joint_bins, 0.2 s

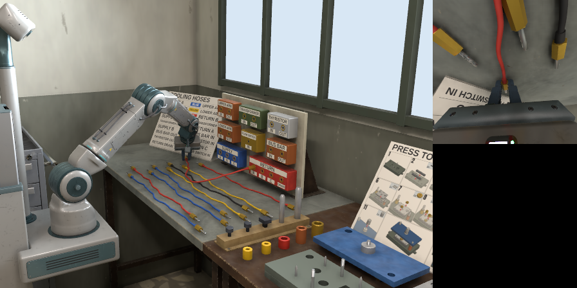R joints -5 47 30 79 2 35 -47, 658 349 15, 19 49 -85, -93 37 0, 14. Torso joints 379. Base. Camera -266 -1459 611, 50 83 -25, 86 -51 0

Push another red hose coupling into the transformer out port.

128 126 128 127 128 131 129 0 128 128 128 128
